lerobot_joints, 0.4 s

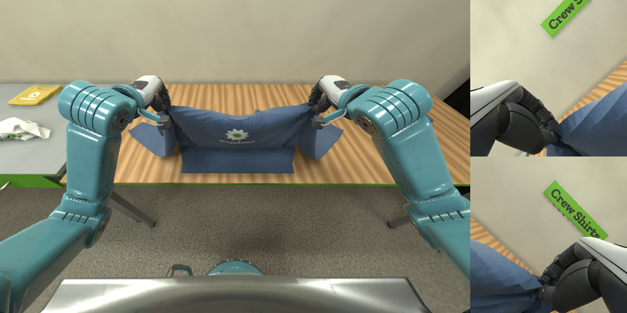R joints 43 39 -25 133 16 -88 42, 534 -228 300, 49 -1 -87, 87 -1 49, 0, tips 15 42 122, 20 57 125, 3 56 124. L joints 40 23 -19 132 7 -93 29, 537 201 299, 49 0 -87, -87 0 -49, 0, tips 12 -44 122, 20 -55 125, 4 -56 125. Torso joints 320. Base. Head 0 52. Camera 138 0 568, 62 0 -79, 0 -100 0
{"right_j1.pos": 43.4, "right_j2.pos": 38.9, "right_j3.pos": -25.1, "right_j4.pos": 132.6, "right_j5.pos": 16.1, "right_j6.pos": -87.8, "right_j7.pos": 42.1, "right_grip.pos": 0, "right_thumb_x.pos": 15.1, "right_thumb_y.pos": 42.2, "right_thumb_z.pos": 122.3, "right_index_x.pos": 20.3, "right_index_y.pos": 56.9, "right_index_z.pos": 125.0, "right_middle_x.pos": 3.1, "right_middle_y.pos": 56.5, "right_middle_z.pos": 124.5, "left_j1.pos": 39.8, "left_j2.pos": 22.7, "left_j3.pos": -19.2, "left_j4.pos": 131.6, "left_j5.pos": 7.0, "left_j6.pos": -92.7, "left_j7.pos": 28.9, "left_grip.pos": 0, "left_thumb_x.pos": 11.9, "left_thumb_y.pos": -44.3, "left_thumb_z.pos": 122.3, "left_index_x.pos": 19.7, "left_index_y.pos": -55.3, "left_index_z.pos": 125.1, "left_middle_x.pos": 4.2, "left_middle_y.pos": -56.3, "left_middle_z.pos": 125.3, "t1.pos": 319.7, "forward.pos": 0.0, "left.pos": 0.0, "turn_left.pos": 0.0, "pan.pos": -0.1, "tilt.pos": 52.0}

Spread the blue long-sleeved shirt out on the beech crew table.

{"right_j1.pos": 43.5, "right_j2.pos": 38.8, "right_j3.pos": -25.2, "right_j4.pos": 132.2, "right_j5.pos": 16.1, "right_j6.pos": -87.7, "right_j7.pos": 42.0, "right_grip.pos": 0, "right_thumb_x.pos": 19.0, "right_thumb_y.pos": 67.0, "right_thumb_z.pos": 109.9, "right_index_x.pos": 19.7, "right_index_y.pos": 36.7, "right_index_z.pos": 115.7, "right_middle_x.pos": 4.2, "right_middle_y.pos": 47.0, "right_middle_z.pos": 119.6, "left_j1.pos": 39.9, "left_j2.pos": 22.6, "left_j3.pos": -19.3, "left_j4.pos": 131.2, "left_j5.pos": 7.1, "left_j6.pos": -92.5, "left_j7.pos": 28.8, "left_grip.pos": 0, "left_thumb_x.pos": 19.0, "left_thumb_y.pos": -70.2, "left_thumb_z.pos": 109.2, "left_index_x.pos": 19.8, "left_index_y.pos": -35.4, "left_index_z.pos": 115.8, "left_middle_x.pos": 4.8, "left_middle_y.pos": -45.3, "left_middle_z.pos": 119.9, "t1.pos": 319.8, "forward.pos": -69.1, "left.pos": 0.0, "turn_left.pos": 0.0, "pan.pos": -0.2, "tilt.pos": 52.0}
